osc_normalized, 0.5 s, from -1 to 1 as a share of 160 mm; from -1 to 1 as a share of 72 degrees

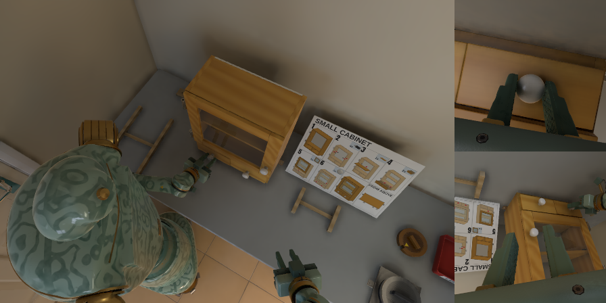R 534 -191 329, 2 66 -75, -100 5 2, 30. L 380 273 56, 66 62 -42, -68 73 1, 29. Base. Camera 363 -218 1181, 8 41 -91, 98 -20 -1

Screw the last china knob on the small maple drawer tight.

[0.000, 0.000, 0.000, 0.000, 0.000, 0.000, 0.46, -0.001, 0.000, 0.001, 0.522, 0.488, -0.328, 0.53, 0.000, 0.000, 0.000]
